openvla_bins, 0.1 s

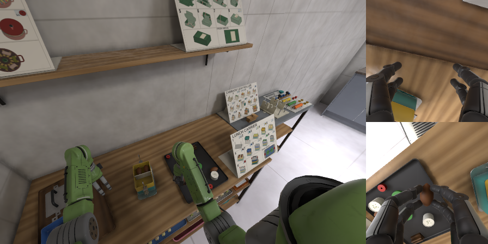R 0 319 750, 0 76 65, -100 -3 4, 13, tips 18 -15 146, 18 15 146, -18 16 147, -18 -18 147. L -450 336 745, 0 76 64, -77 -41 49, 105, tips 18 61 147, 18 -60 147, -18 -61 147, -18 61 147. Base. Camera 1689, 0 -76 -64

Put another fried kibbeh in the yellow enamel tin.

112 118 131 128 125 125 1 128 128 128 128 128 128 128 128 128 128 128 128 128 128 128 128 128 128 213 128 128 128 128 128 128 128 128 128 128 128 128 128 128 128
